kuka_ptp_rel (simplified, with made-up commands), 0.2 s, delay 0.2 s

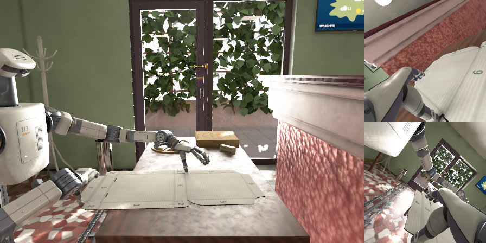R joints 32 55 -50 132 103 -43 -46, 330 -32 855, -2 52 -85, -4 85 53, 96, tips 16 -13 123, 21 106 124, 4 106 125, -13 107 122, -28 104 102. L joints 61 39 -58 72 75 -28 -12, 764 190 862, 43 -26 -87, -74 45 -50, 96, tips 15 12 123, 21 -106 124, 4 -106 125, -13 -107 122, -28 -104 102. Torso joints 587. Base. Camera 718 -921 1282, -1 98 -18, 100 1 -1

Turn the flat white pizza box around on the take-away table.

R: SET_thumb({thumb_x -1.0, thumb_y 0.2, thumb_z -0.6})
L: PTP_REL {A1 -0.03, A2 0.04, A3 0.00, A4 0.07, A5 -0.05, A6 0.01, A7 0.07}
L: SET_thumb({thumb_x 1.4, thumb_y 1.2, thumb_z 0.0})
